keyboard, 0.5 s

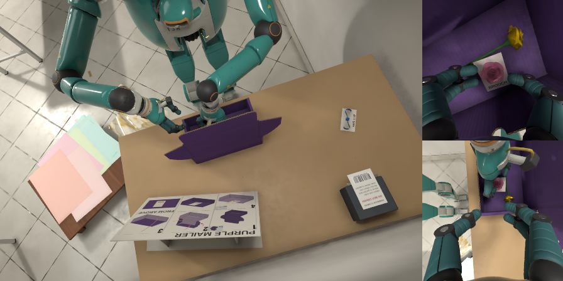R -273 856 381, 45 89 8, 24 -3 -97, 40, tips 0 -29 146, 12 28 146, -12 27 147. L -163 988 381, -5 98 -19, -97 0 24, 46, tips 0 33 130, 12 -31 131, -12 -31 131. Base. Camera 1022, -17 93 32, 98 18 0

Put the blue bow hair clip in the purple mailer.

R> x1 L> d27 r74 w8 k10 q2 j3
